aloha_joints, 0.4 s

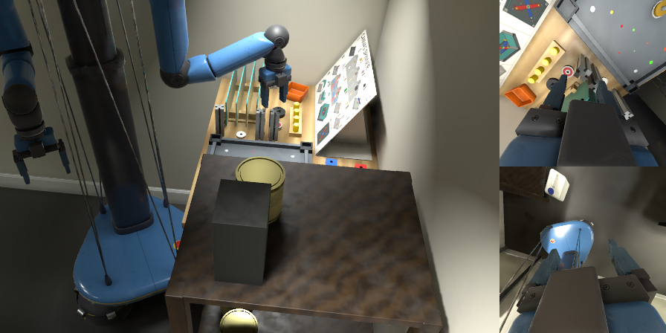R joints 0 -39 142 0 -95 0, 233 -215 163, 14 0 -99, 0 -100 0, 94. L joints 77 -7 120 3 -112 -71, 158 507 160, 4 0 -100, 9 -100 0, 58. Torso joints 792. Base. Camera 1264 -96 1043, -66 31 -69, 41 91 2
[1.342, -0.122, 2.098, 0.046, -1.962, -1.236, 0.62, -0.007, -0.675, 2.470, -0.001, -1.651, 0.004, 1.00, 0.792, 0.000, 0.000, 0.000]

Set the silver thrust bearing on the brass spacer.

[1.482, -0.063, 1.917, -0.002, -1.851, -1.224, 0.62, -0.004, -0.674, 2.469, -0.001, -1.651, 0.001, 1.00, 0.792, 0.000, 0.000, 0.000]
